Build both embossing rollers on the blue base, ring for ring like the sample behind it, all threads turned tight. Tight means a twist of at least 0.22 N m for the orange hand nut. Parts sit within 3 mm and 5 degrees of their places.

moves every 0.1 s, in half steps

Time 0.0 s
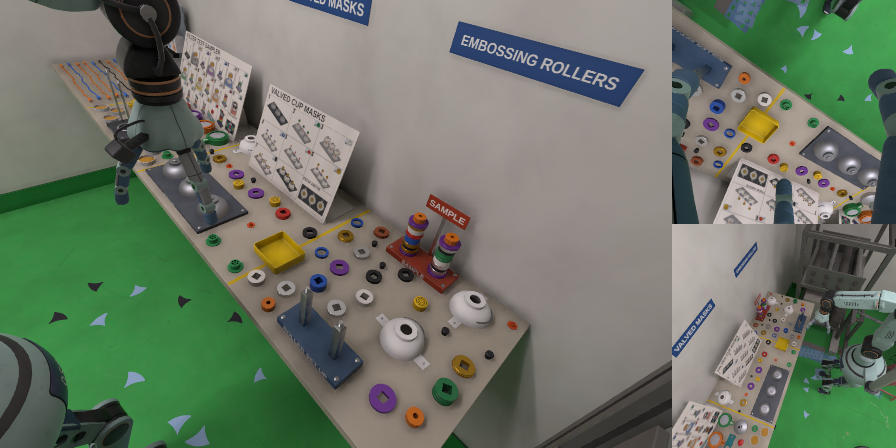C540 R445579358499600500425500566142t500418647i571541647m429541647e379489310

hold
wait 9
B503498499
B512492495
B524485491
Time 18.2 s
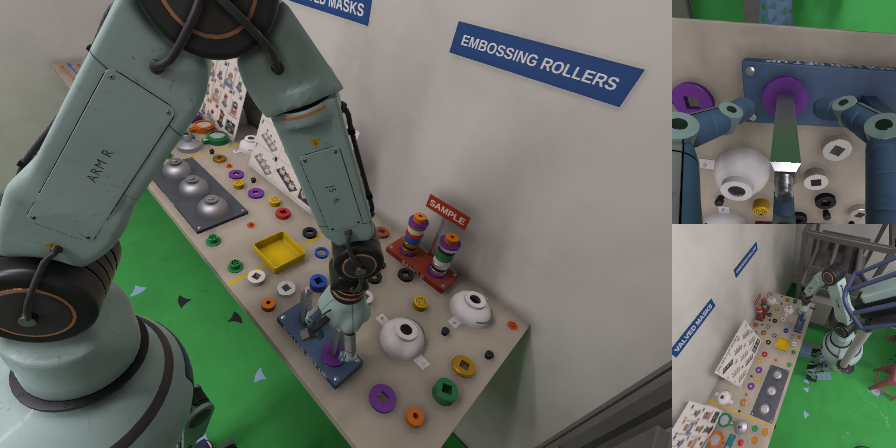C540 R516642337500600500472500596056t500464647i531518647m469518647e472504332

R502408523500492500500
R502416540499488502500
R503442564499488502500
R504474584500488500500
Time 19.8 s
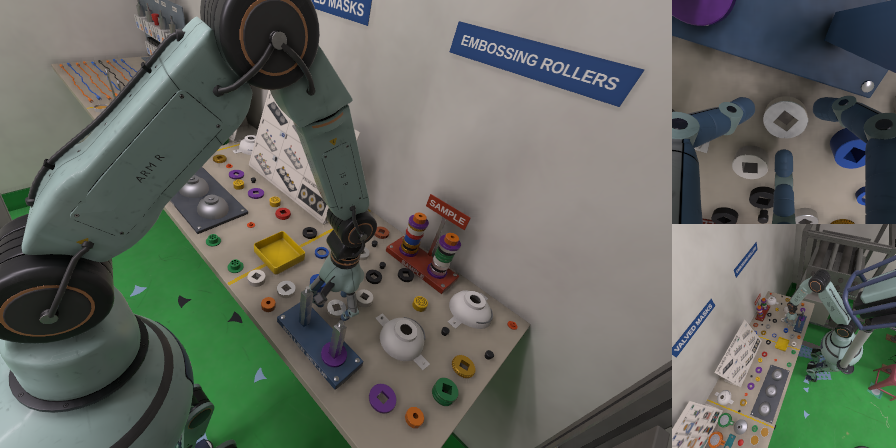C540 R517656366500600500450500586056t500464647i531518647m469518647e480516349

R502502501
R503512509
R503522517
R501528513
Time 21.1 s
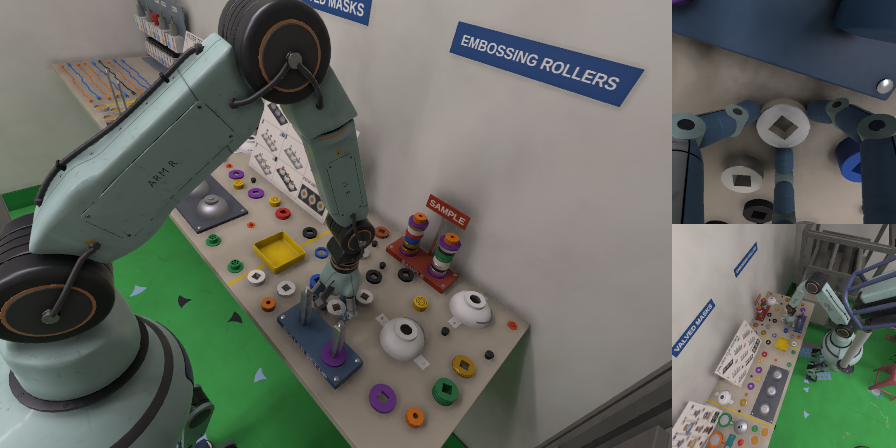C540 R518662369500600500450500587045t500469647i526515647m473516647e484521352

Rt500499500i495497500m504498500
Rt500502499i498499499m501500499
Rt500508498i492496497m507497497
Rt500513496i487492494m513493495
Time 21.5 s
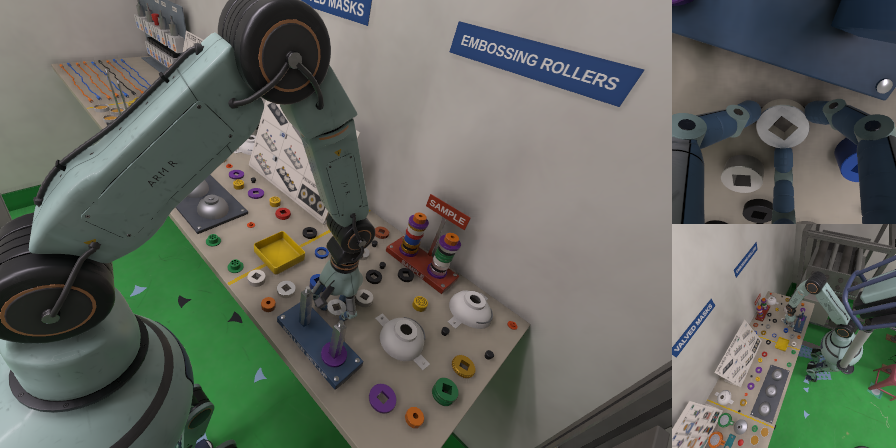C540 R518662369500600500450500587042t500470646i525514647m474515646e484521352

Rt500515495i483490492m517490493
R500496500t500513495
R500474500
R500448500500498500500
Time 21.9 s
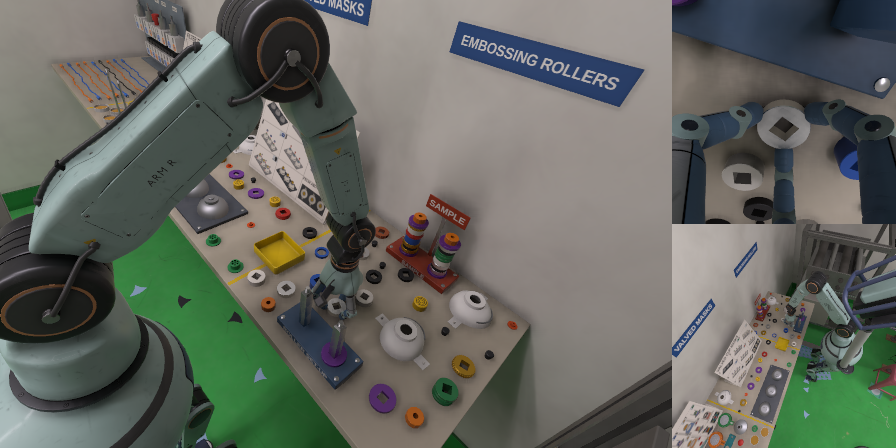C540 R518660369500600500450500586040t500472646i524514646m475514646e483520351

R499420494500492500500
R499400490500484500500
R498392477500478500500
R496396462500476500500
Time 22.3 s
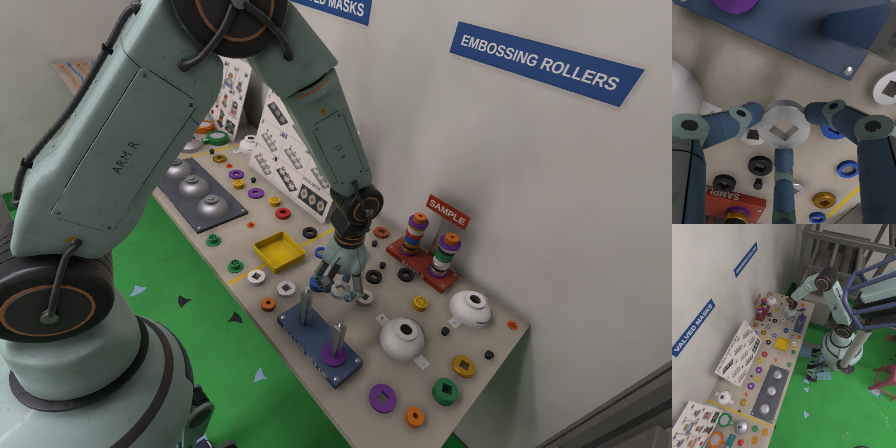C540 R518640366501600500441500580040t500472646i524514646m475514646e471507343

R495412442499478502500
R496426423499478502500
R494448407500476500500
R493472402498476499500
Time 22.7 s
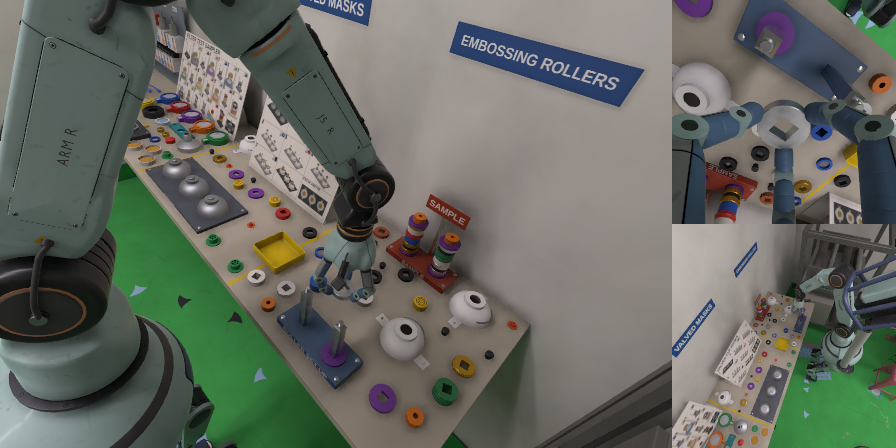C540 R517624353500600501429500571040t500472646i524514646m475514646e459497332

R495496420497482501500
R497510446497488501500
R499512473497492501500
hold
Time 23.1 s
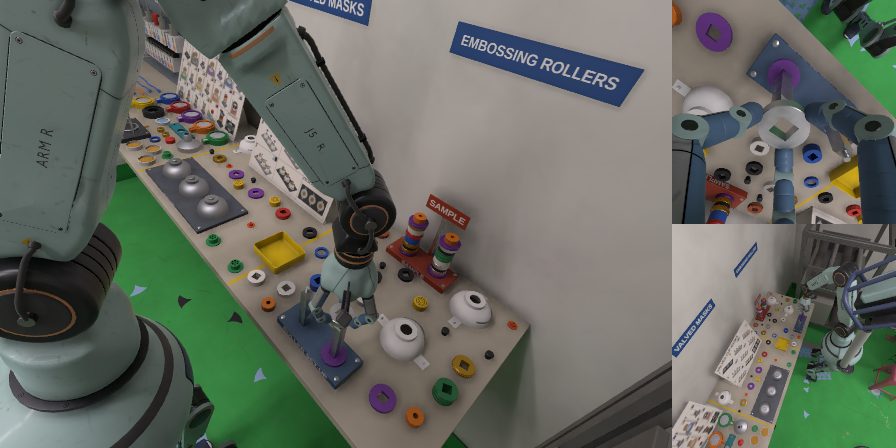C540 R516624338500600500420500561040t500472646i524514646m475514646e458496329

hold
R500498500
R501500498
R502510497500502500500
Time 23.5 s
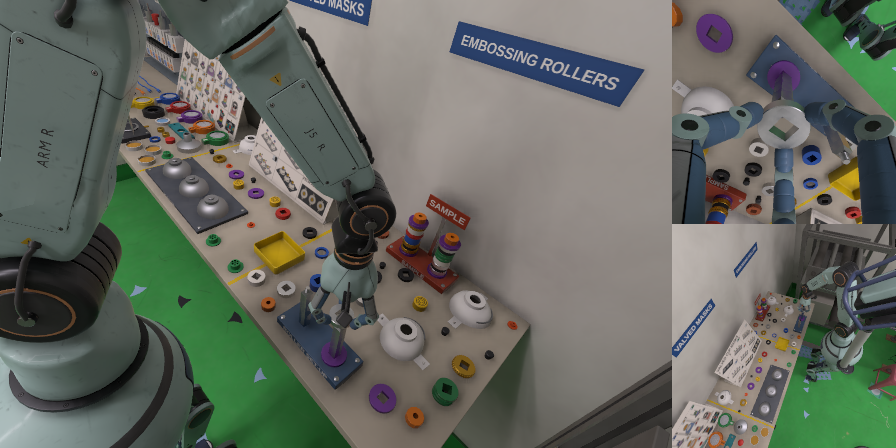C540 R516624337500600500420500560040t500472646i524514646m475514646e458496329

R502518497
R502522497
R501524498500502500500
R500524500
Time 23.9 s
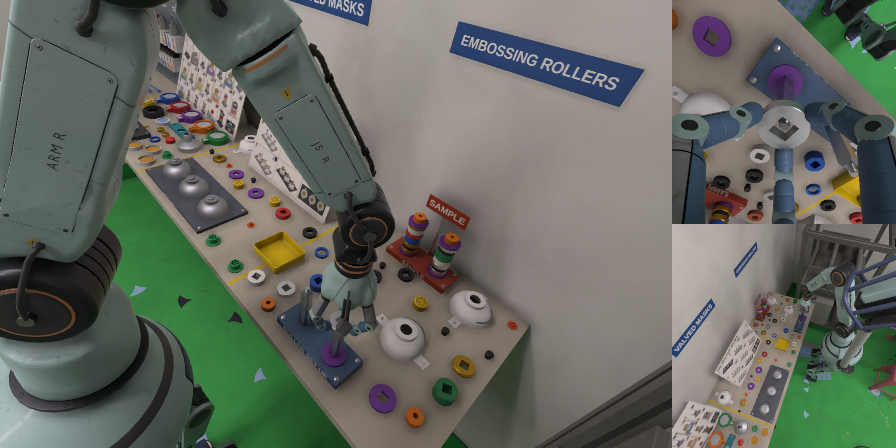C540 R516629337500600500421500562040t500472646i524514646m475514646e462498329

R500528500
R500542500
R500556500
R500564500
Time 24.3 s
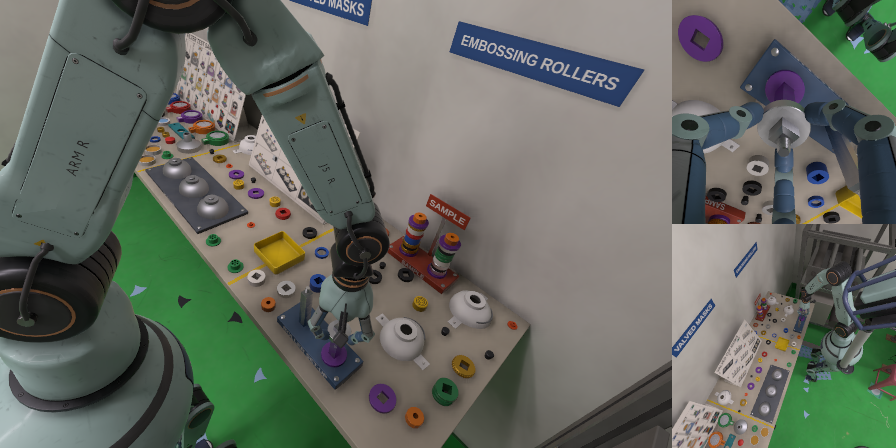C540 R516638337500600500421500562040t500472646i524514646m475514646e469502331

R500566500
R500556500
R500542500
R500522500
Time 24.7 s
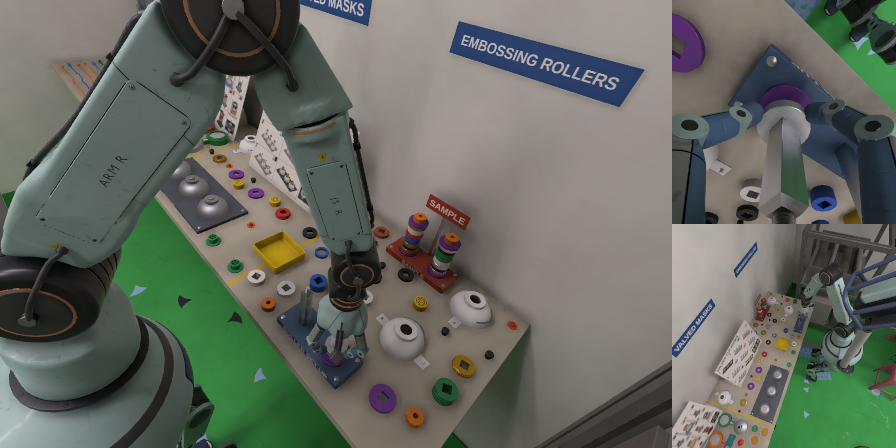C540 R516650337500600500421500562040t500472646i524514646m475514646e479509333

hold
R498500499
hold
R500500500t500510497i488492495m512492495
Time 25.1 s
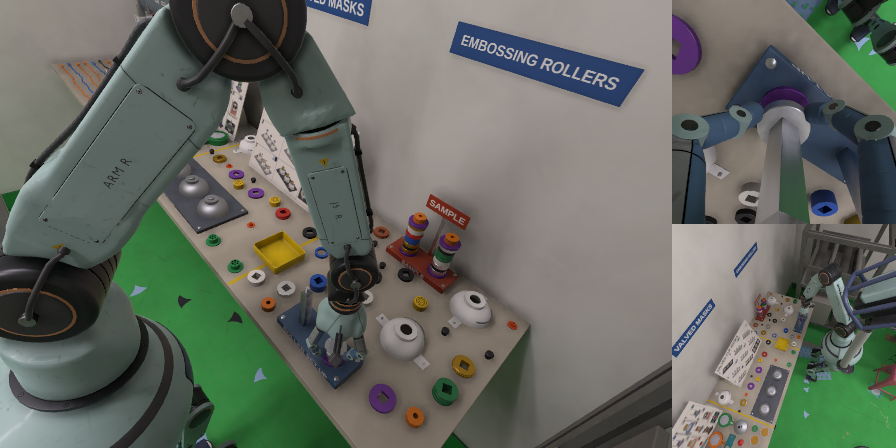C540 R516651337500600500421500562040t500472646i524514646m475514646e480510333

Rt500503499i496497499m504497499
Rt500499500i501501500m499501500
Rt500497500i503502500m497502500
Rt500495500i504503500m496502500
Rt500495500i505503500m496502500
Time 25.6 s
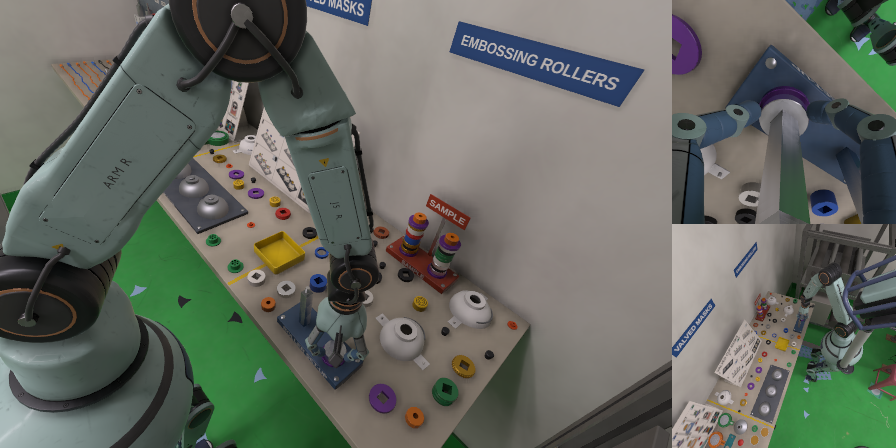C540 R516651337500600500421500562047t500469646i527516647m472516646e479510333

Ri504502500
Rm499501500
R500496500
R500476500
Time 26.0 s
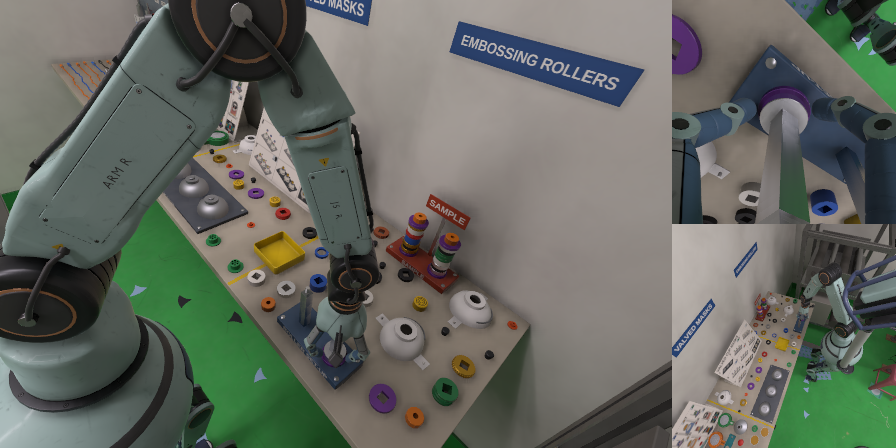C540 R516651337500600500421500562054t500465647i530518647m470517647e479510333

R500452500500498500500
R501428503500492500500
R504410508500486500500
R515412529500480500500
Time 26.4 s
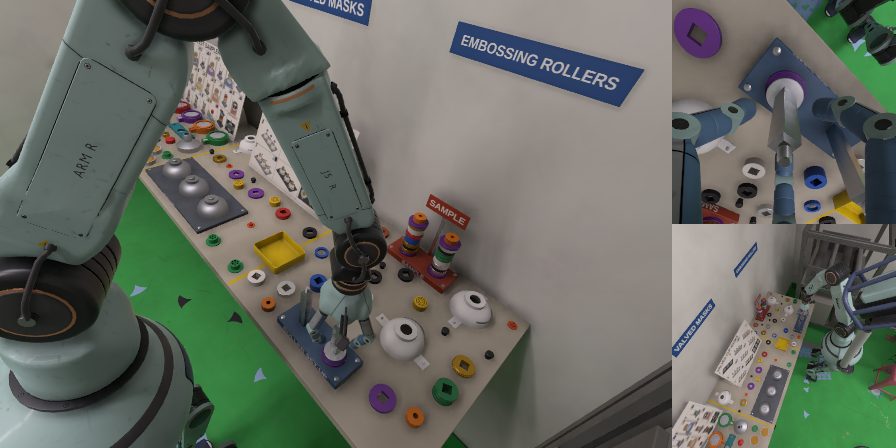C540 R517639337500600500419500559054t500465647i530518647m470518647e468501331

R526426555501476503500
R539454579501476503500
R546482590500476500500
R545496595500476500500
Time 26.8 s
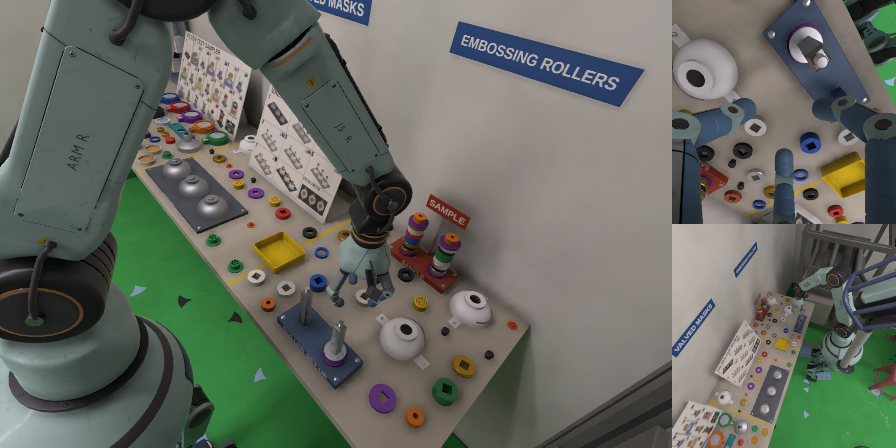C540 R524625353500600500409500542054t500465647i530518647m470518647e465501335

R545500595500476500500
R545504595503476499500
R547510596503476499500
R545522592501476498500
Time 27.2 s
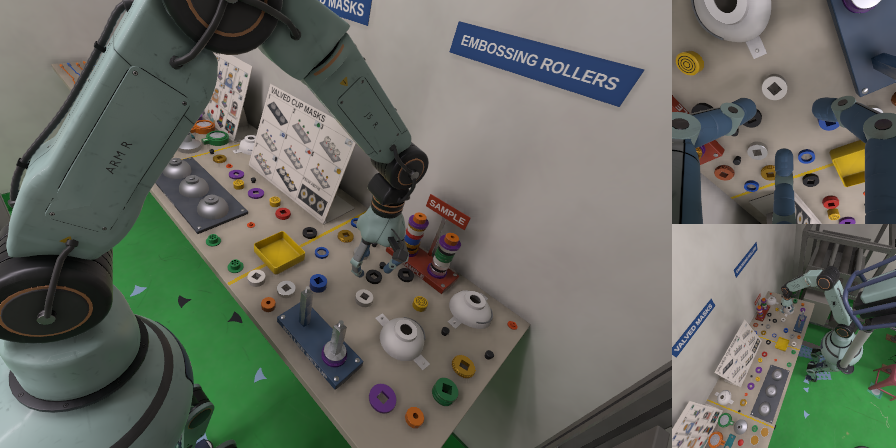C540 R533625371500600500404500526054t500465647i530518647m470518647e473509344

R541538587501476498500
R537560575503476499500
R530578560503476499500
R520590542501478498500
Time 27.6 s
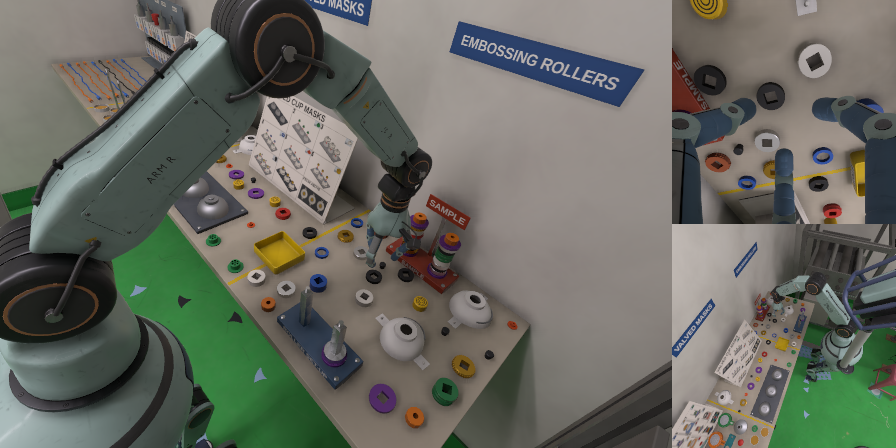C540 R542638391499600500400499506054t500465647i530518647m470518647e483522355

R512594525501478498500
R505580511501484498500
R502560504
R500534500
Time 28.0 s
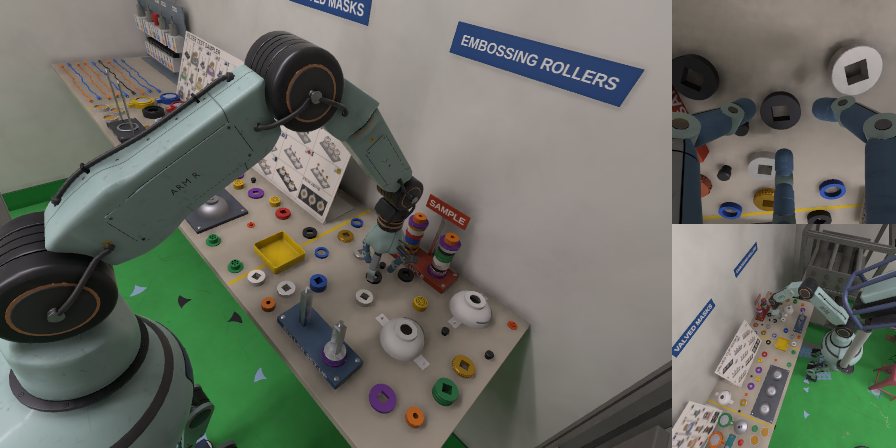C540 R543655395500600500400500494054t500465647i530518647m470518647e489533360

hold
R499500497500500500500
hold
R499502502
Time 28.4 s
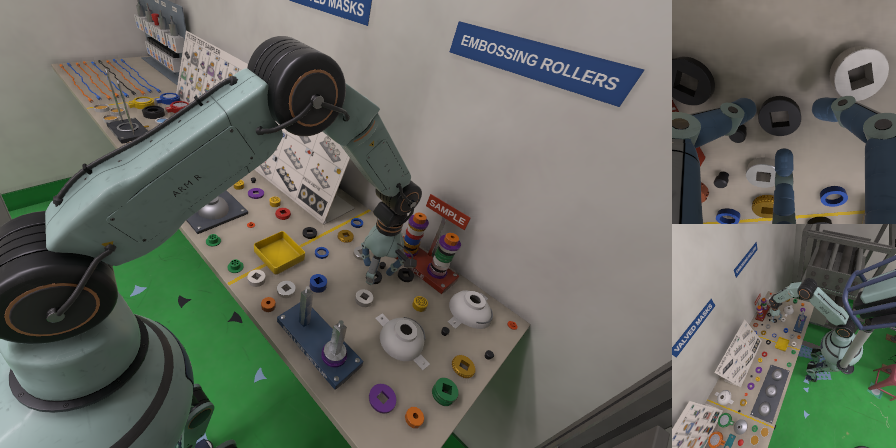C540 R543657394500600500400500494054t500465647i530518647m470518647e490534360

R497512508
R498522511
R499526509
R501524503
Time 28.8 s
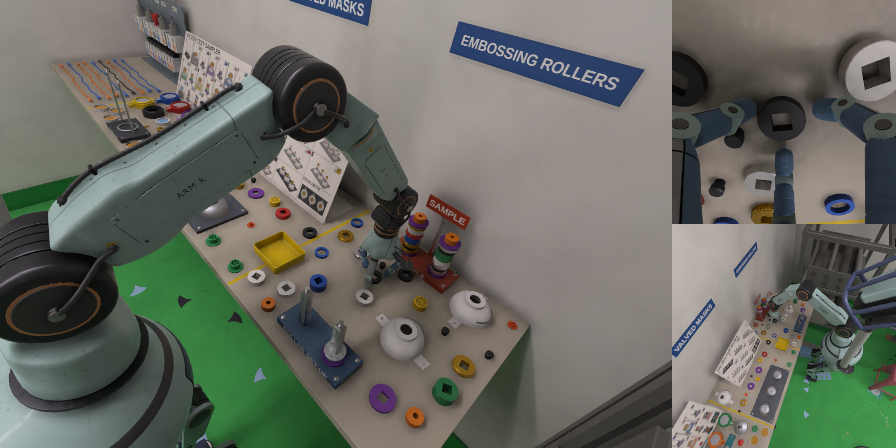C540 R543661396500600500400500494054t500465647i530518647m470518647e491537362

R500514500
R500504500
hold
hold
Rt500505500i496498500m504497500
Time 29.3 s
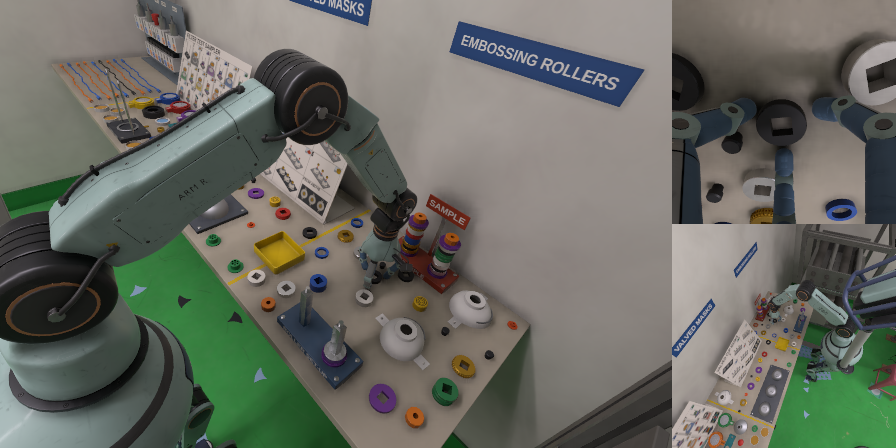C540 R543662396500600500400500494054t500465647i531518647m470518647e491538362

hold
Rt500505500i496498500m504498500
Rt500505500i496498500m504498500
Rt500505500i496498500m504498500
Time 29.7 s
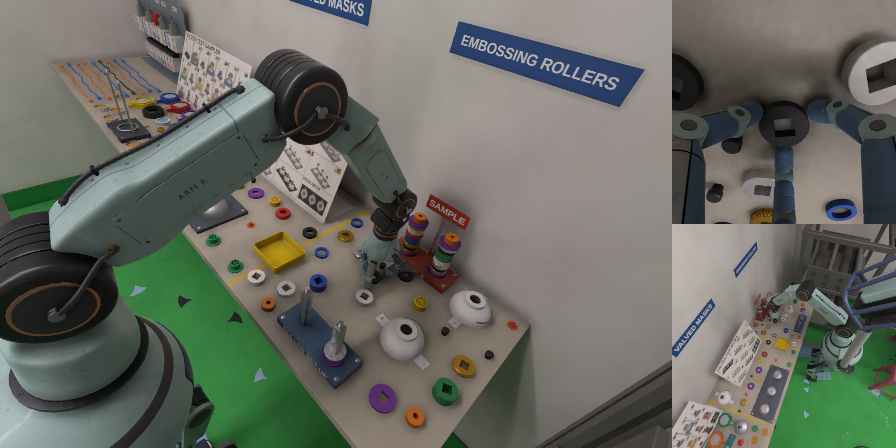C540 R543662396500600500400500495043t500472647i526515647m475515647e491538362

Rt500505500i496497500m504498500
Rt500499500i496497500m499500500
Rt500503499i496498499m504497499
Rt500507498i492496497m509494497
Rt500509497i491495496m511494496
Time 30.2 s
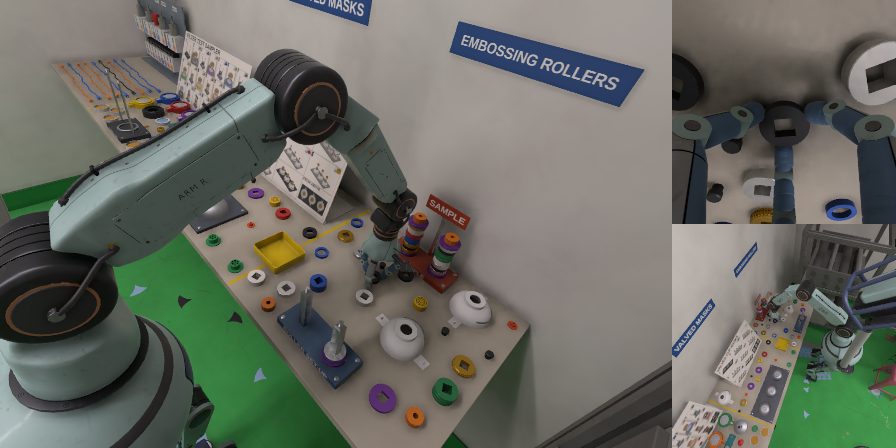C540 R543662396500600500400500495039t500473647i524514647m476514647e491538362

R500488500t500507497i493496497m508495496
R500462500m508495497
R501440498500506500500t500506498
R498430496500518500500
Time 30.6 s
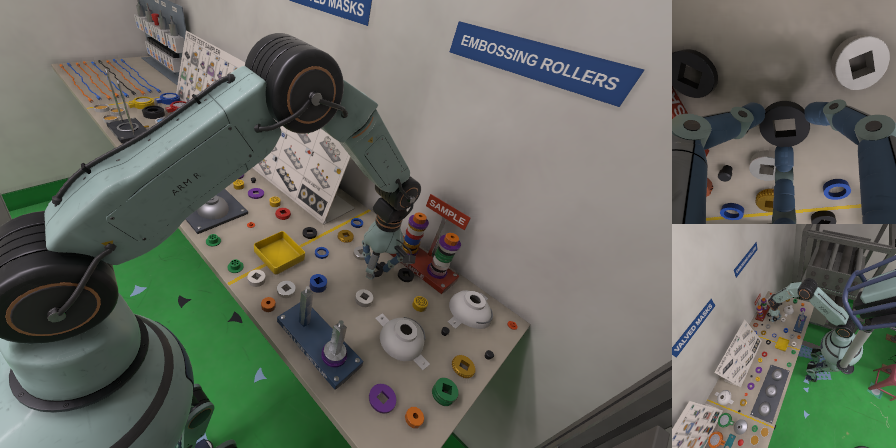C540 R543653396500600500400500498039t500473646i524514646m476514646e489533361

R496426492500530500500t500507498i492495497m509494497
R494428487500536500500
R492432480499536502500
R489436473499536502500t500508497m509494496
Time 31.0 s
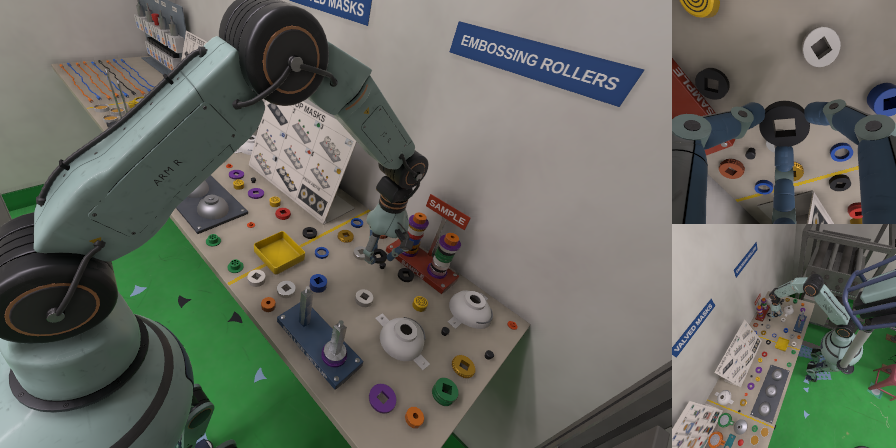C540 R541637392500600500403500524039t500473646i524514646m476514647e483523356

R484440466500538500500i491494496m510494496
R480446458500538500500
R477454451501538503500
R474462445501538503500t500507498i493495498m508494497
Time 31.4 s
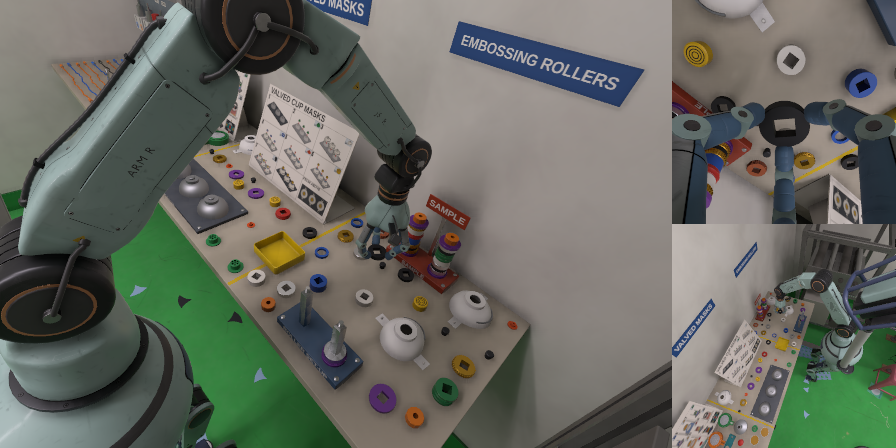C540 R537626383500600501414500551039t500473646i524514646m476514646e476513349

R472472441500538500500t500506498i494496498m507495497
R470480437500538500500t500507498i493496498m508495497
R471486435499538502500i492495497m508494497
R471492435499536502500
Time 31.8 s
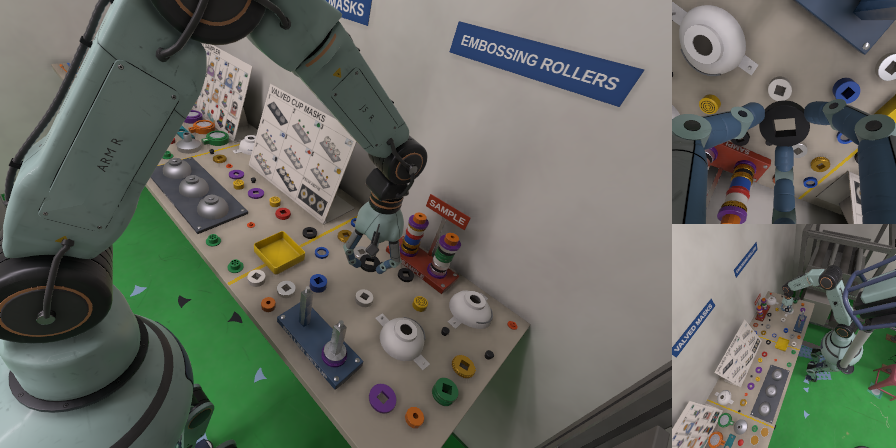C540 R531622369500600501433500574039t500473647i524514646m476514646e469505341

R469496434499538502500m509494497
R469498434499538502500t500508497
R471500435500536500500
R469500434500538500500
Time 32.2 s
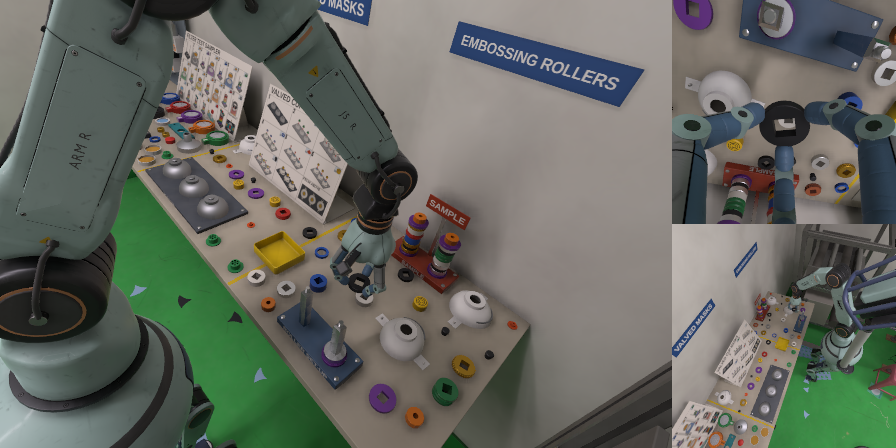C540 R525622356500600501453499588039t500473646i524514646m476514647e464500335

R469500434497538501500
R469502434497536501500
R473506439500534500500i491495496m509493496
R476510449500532500500
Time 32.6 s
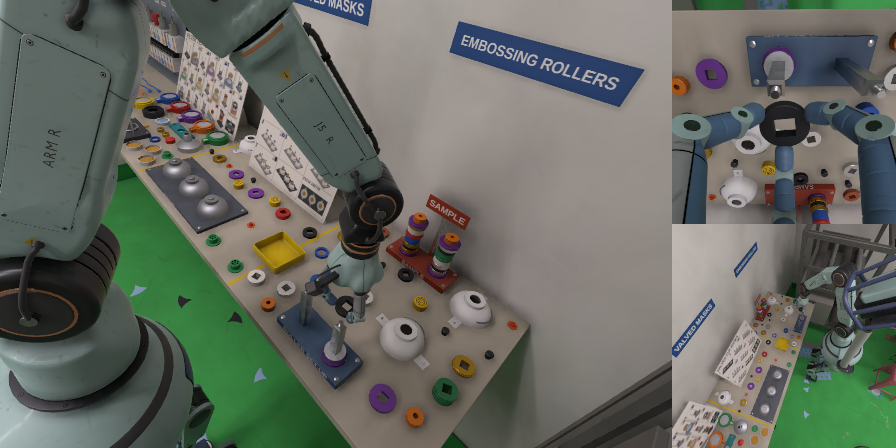C540 R518623340501600501482499598039t500473646i524514646m476514647e459497330

R484510466499522502500i491495497
R493506486499510502500t500507498i494496498m508495497
Ri493495498m509494497
hold
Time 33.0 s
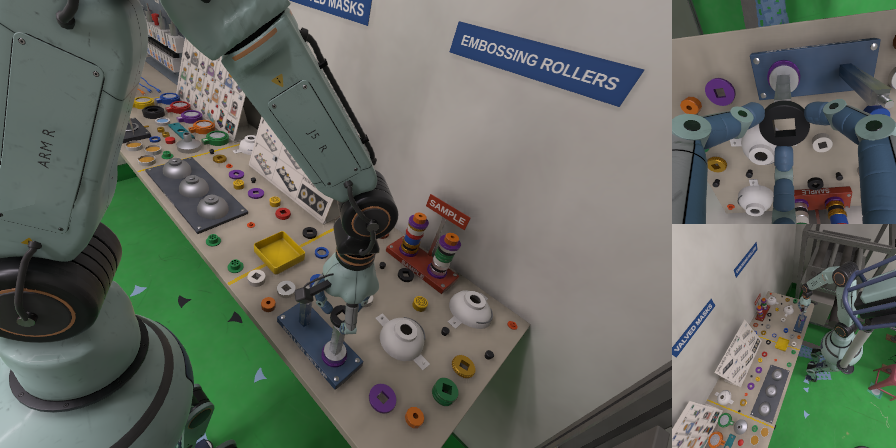C540 R516624337500600500490500599039t500473647i524514646m476514647e458497329

hold
R501510498500498500500
R499520497
R499524497498498499500
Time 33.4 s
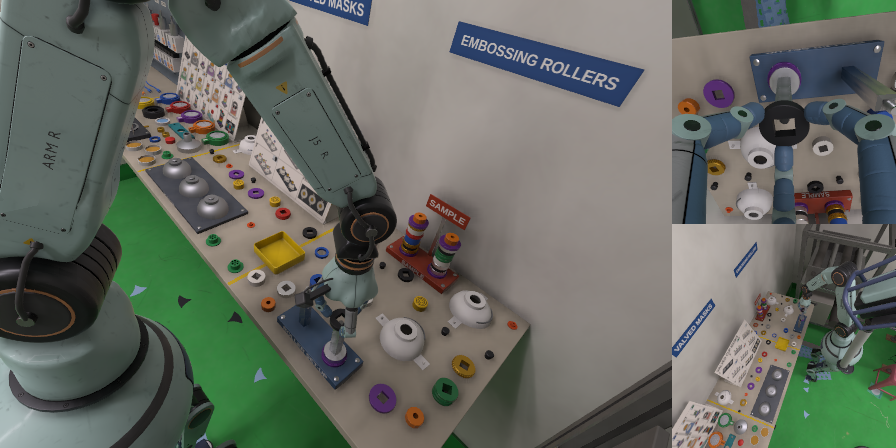C540 R516627337500600500489500599039t500473647i524514646m476514647e460497329

R500524500
R500524500500498500500
R500528500
R500542500
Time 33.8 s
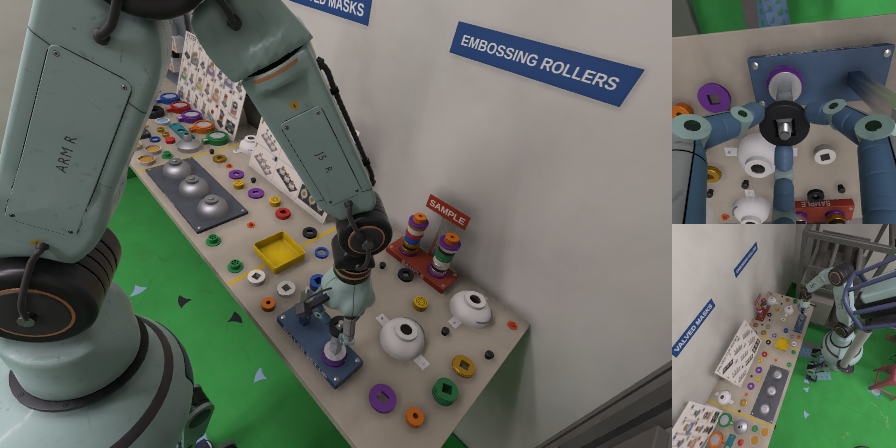C540 R516632337500600500488500599039t500473647i524514646m476514647e464499330

R498558499
R498566499
R500566500t500509497i492494497m510493496
R500558500i491494496m511493495
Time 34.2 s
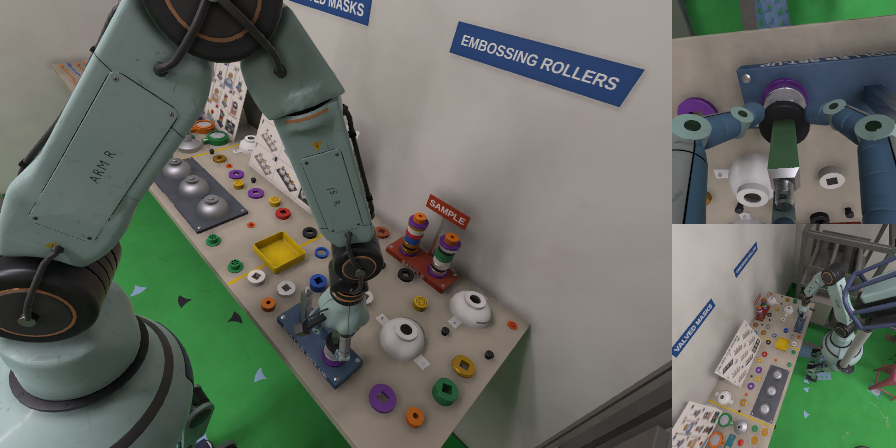C540 R516647337500600500488500599039t500473647i524514646m476514647e475506332

R500544500
R498524499
hold
hold
hold
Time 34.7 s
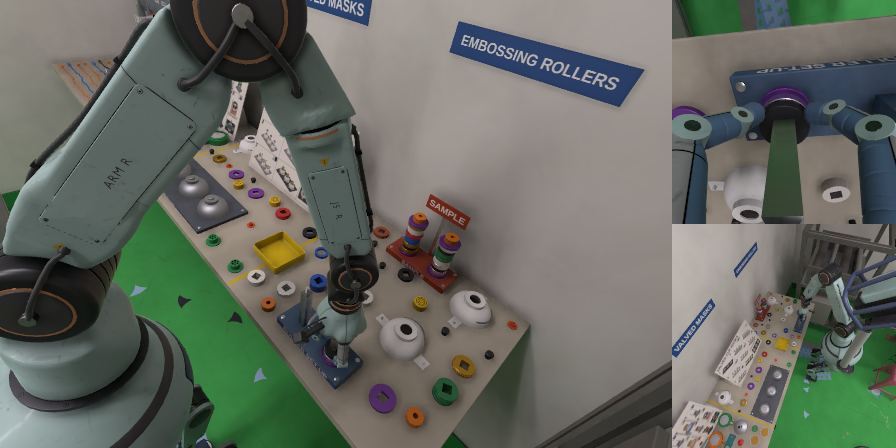C540 R516652337500600500488500599040t500473647i524514646m475514647e480510333

Rt500507498i494495498m508494497
Rt500502499i498498499m503498499
Rt500499500i501501500m499501500
Rt500497500i503502500m497502500
Rt500495500i504502500m496502500
Rt500492500i507503500m494504500
Ri505502500m496502500
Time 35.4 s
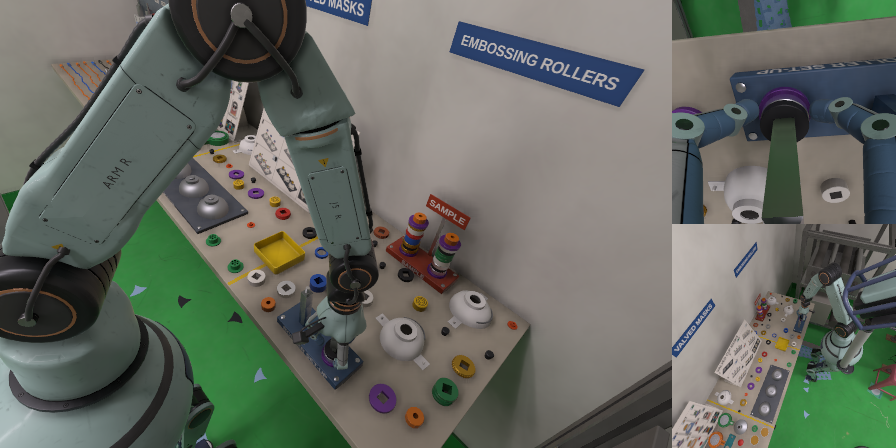C540 R516652337500600500488500599052t500466647i529517646m470517647e479510333

hold
R502496501t500499500
R500474500
R500450500
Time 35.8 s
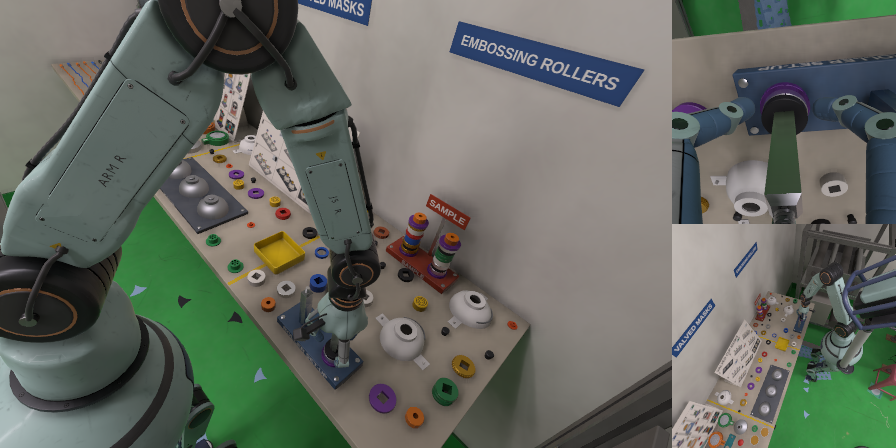C540 R516648337500600500488500599056t500464647i531518646m469518647e478508333

R501424503500504500500
R504404512500506500500
R510410540500506500500
R517430569500508500500
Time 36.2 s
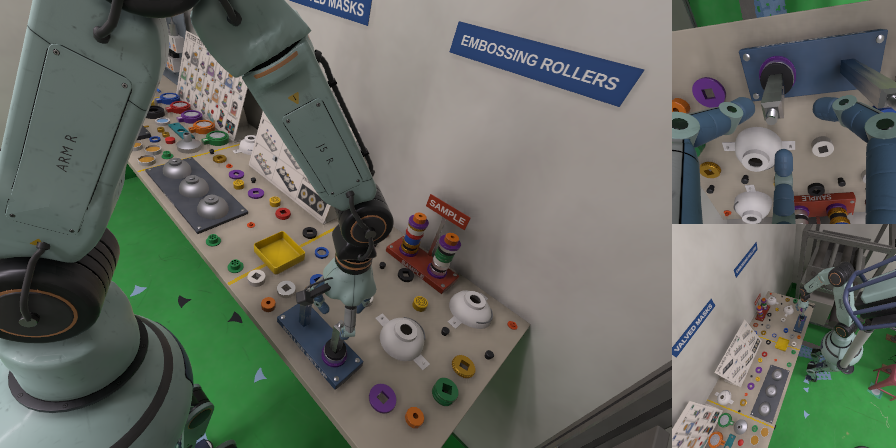C540 R517630341501600500491500600056t500464647i531518646m469518647e464499331

R524460590502510501500
R528484602502510501500
R529498605502508501500
R528502610502508501500
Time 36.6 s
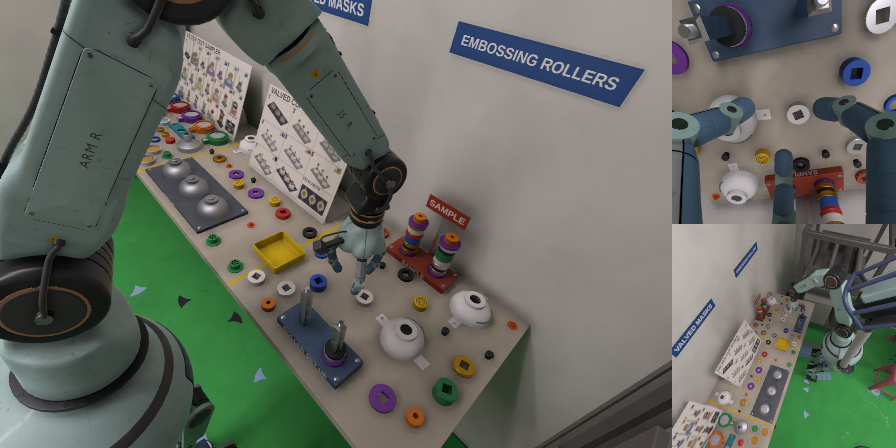C540 R523625365500600500499500600056t500464647i531518646m469518647e465501338

R528502610502508501500
R529502608500508500500
R529502608501510498500
R528506607503510499500
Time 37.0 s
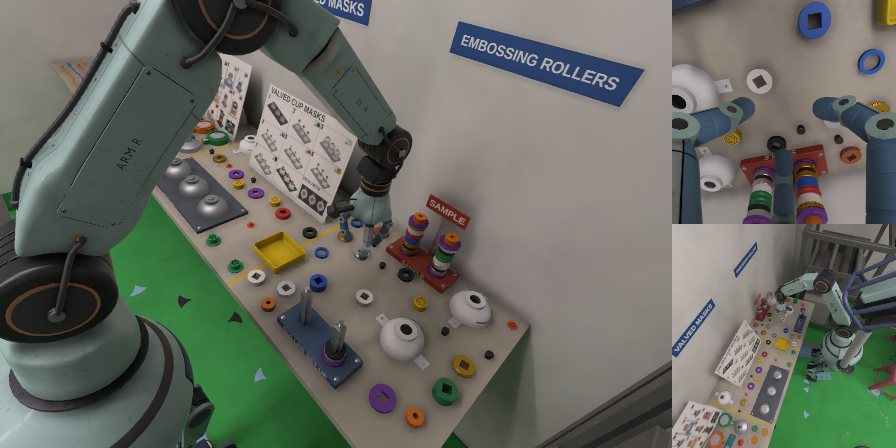C540 R529625386500600499505501600056t500464647i531518646m469518647e471509349

R527516604503508499500
R527532601503508499500
R523554589503508499500
R520574575503508499500
